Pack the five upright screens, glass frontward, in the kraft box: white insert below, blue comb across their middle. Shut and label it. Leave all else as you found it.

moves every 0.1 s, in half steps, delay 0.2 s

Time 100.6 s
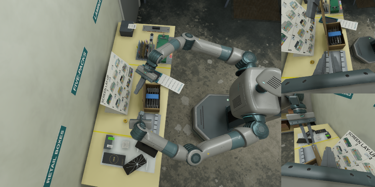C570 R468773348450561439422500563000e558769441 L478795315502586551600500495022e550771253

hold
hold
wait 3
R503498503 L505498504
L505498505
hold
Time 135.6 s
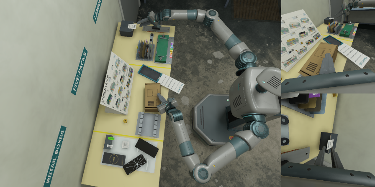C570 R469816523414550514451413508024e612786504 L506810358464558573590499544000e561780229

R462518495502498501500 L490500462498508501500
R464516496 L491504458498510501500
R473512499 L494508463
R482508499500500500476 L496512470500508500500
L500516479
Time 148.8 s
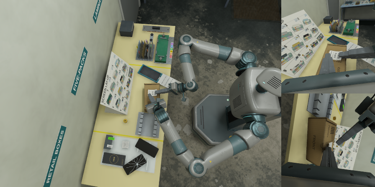C570 R502814363412548502452412501000e559781446 L490808357471561574594503535000e556781237

hold
L502500507
L502502515
L501506527500498500500
L501508534e486498527
L500510537500496500500e485498529
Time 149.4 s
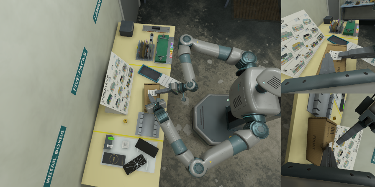C570 R502814363412548502452412501000e559781446 L490808357471561574594503535000e556781237

L500512535e485500529
L502514530e490504522
L502518523
L501522513
L500520506
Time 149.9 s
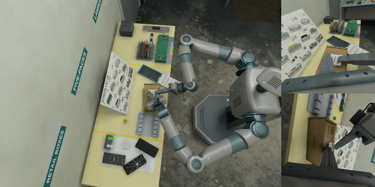C570 R502814363412548502452412501000e559781446 L489811364469561573593503537000e554781242

L501520502
L502516501
hold
hold
hold
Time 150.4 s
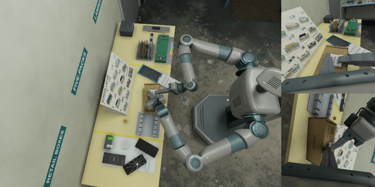C570 R502814363412548502452412501000e559781446 L489814365469560574593503537000e553783243

R502496501499500502510
R502496501499500502509
hold
hold
R502498501
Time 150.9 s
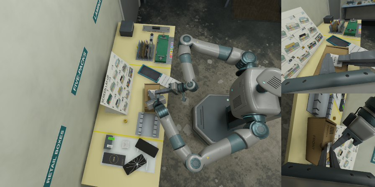C570 R502814363412548502452412501010e559781446 L489814365469560574593503537000e553783243

R508496500
R514490502
R524478505e503478505
R528464510e507450510
R532446519e515426521 L508510500
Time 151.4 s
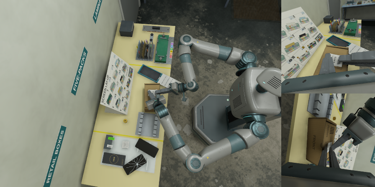C570 R503814363412548502452412501009e559781446 L489814365469560574593503537000e553783243

R532428532500500500540e523424529 L513510499
R527408545501500498540e532426542 L521510500
R520394554501500498524e539432555 L525510501
R514394554e540440555 L529510500
R510404551e540446549 L529510500
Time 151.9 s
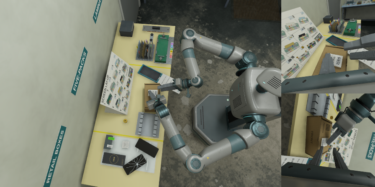C570 R509802368412547502453412501049e562768450 L491814365469560574593503537000e554783242

R509424540 L532510499
R506444529 L532512499
R504466516 L532512499
R502482509 L529512500
R501490504 L527510499
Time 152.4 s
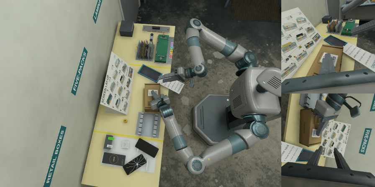C570 R511784377412548502452412501050e570757460 L496814365469560574593503537000e555782240

L521510500
L515508500
L508506500
L504504499
L502500499
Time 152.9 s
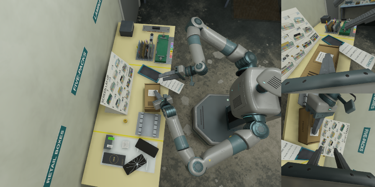C570 R511782378412548502452412501050e571756461 L501815365469560574593503537000e556782238

L502498499
hold
L504496501
L504494501
L504492501
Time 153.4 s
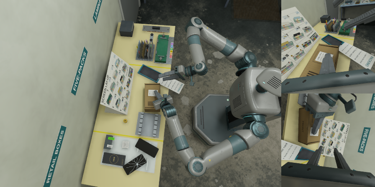C570 R511782378412548502452412501050e571756461 L501815365469560573593503537000e556782238

L502492501
L502492501
hold
L502494499
L502494499
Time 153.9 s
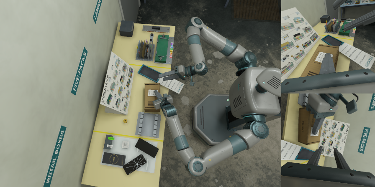C570 R511782378412548502452412501050e571756461 L501814365469561573593503537000e556781238

L502492499
hold
L502494501
L502494501
L502492501
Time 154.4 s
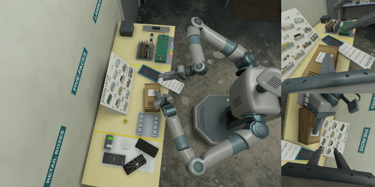C570 R511782378412548502452412501050e571756461 L501813365469561573593503537000e556781238

hold
L502492501
L502492501
L502488501
L502486501
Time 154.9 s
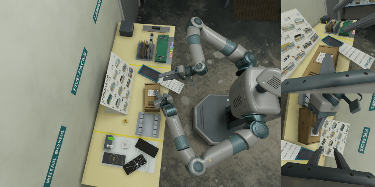C570 R511782378412548502452412501050e571756461 L501812365469561573593503537000e556780238

L504484501
L504486499
L504490499
L502494499
L502496501
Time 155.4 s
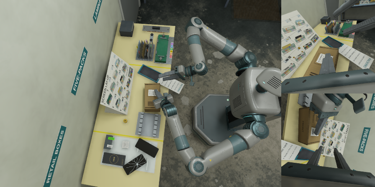C570 R511782378412548502452412501050e571756461 L501809365469561573593503537000e556779238

hold
hold
L505488491
L510474480500500500540
L517456463500500500540e519476468
L523440448501500498532
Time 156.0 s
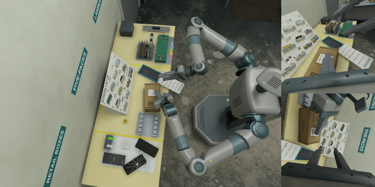C570 R511782378412548502452412501050e571756461 L502808365469561573593503537002e556778238

L527422433
L532412424499500496500
L532412424499502496500
L530420432
L524438446
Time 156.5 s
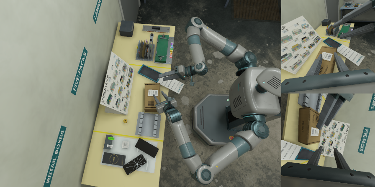C570 R511782378412548502452412501050e571756461 L506795352470561573593502537050e562772229

L517454461
L510472478501500498500
L507484490
hold
hold
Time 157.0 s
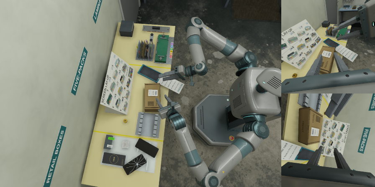C570 R511782378412548502452412501050e571756461 L510784343471561574593500536050e567768222

hold
hold
hold
hold
hold
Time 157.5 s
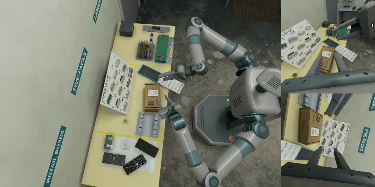C570 R511782378412548502452412501050e571756461 L510784343471561574593500536050e568768222

hold
hold
hold
hold
hold
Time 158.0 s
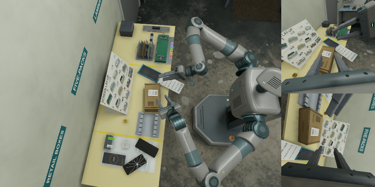C570 R511782378412548502452412501050e571756461 L510784343471561574593500536050e568768222

done
